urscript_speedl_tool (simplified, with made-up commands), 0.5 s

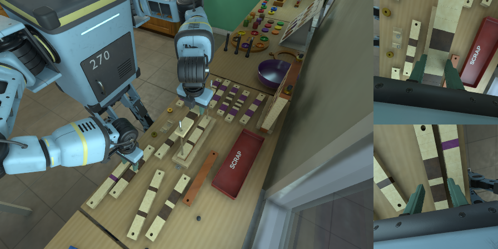R -248 663 276, -17 98 -13, -85 -7 52, 46. L 28 493 427, 9 98 18, 86 1 -51, 35. Base. Camera 733, -2 81 58, 100 2 0

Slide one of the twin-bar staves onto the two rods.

right: speedl(in_tool([-0.004, -0.011, 0.088, -0.23, 0.01, -0.05]), a=5)
right: rq_move(148)
left: speedl(in_tool([-0.046, 0.003, 0.220, 0.00, 0.00, 0.00]), a=5)
left: rq_move(196)
set_base([0.000, 0.000, 0.000])
